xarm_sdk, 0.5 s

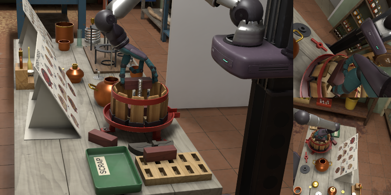R 439 -35 177, 1 24 -97, -99 -10 -4, 55, tips 15 0 124, 20 32 78, 2 108 126, -13 114 119, -30 108 100. Base. Camera 832 1543 799, -25 -89 -39, -97 24 6
arm.set_servo_cartesian([438.7, -35.3, 176.9, -177.7, 13.6, -84.0])
arm.set_gripper_position(489)
arm.move_thumb(15.3, -0.2, 124.3)
arm.move_index(19.6, 32.1, 78.3)
arm.move_middle(2.0, 108.0, 125.6)
arm.move_ring(-13.1, 114.0, 119.2)
arm.move_little(-30.0, 108.0, 100.0)
base.move(0.0, 0.0, 0.0)

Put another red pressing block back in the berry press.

arm.set_servo_cartesian([438.8, -35.4, 106.8, -177.6, 13.6, -83.9])
arm.set_gripper_position(359)
arm.move_thumb(13.8, 25.1, 123.8)
arm.move_index(19.6, 31.8, 79.0)
arm.move_middle(3.4, 85.7, 126.9)
arm.move_ring(-13.2, 114.2, 118.9)
arm.move_little(-30.0, 107.9, 100.0)
base.move(0.1, 0.0, 0.0)
